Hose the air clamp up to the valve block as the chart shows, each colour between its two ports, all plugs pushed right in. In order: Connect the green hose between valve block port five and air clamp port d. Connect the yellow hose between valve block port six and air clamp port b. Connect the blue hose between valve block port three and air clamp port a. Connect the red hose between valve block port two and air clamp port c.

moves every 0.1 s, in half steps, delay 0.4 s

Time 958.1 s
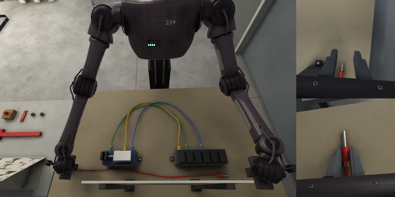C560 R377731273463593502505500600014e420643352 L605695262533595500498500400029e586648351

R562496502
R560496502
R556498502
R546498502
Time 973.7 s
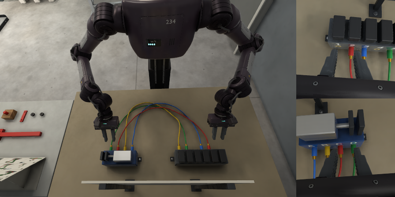C560 R440697302500581441400500499029e399650411 L575697302499581442400500501029e622645407

hold
hold
hold
hold
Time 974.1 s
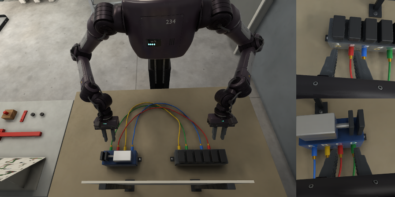C560 R440697302500581441400500499029e399650411 L575697302499581442400500501029e622645407

done
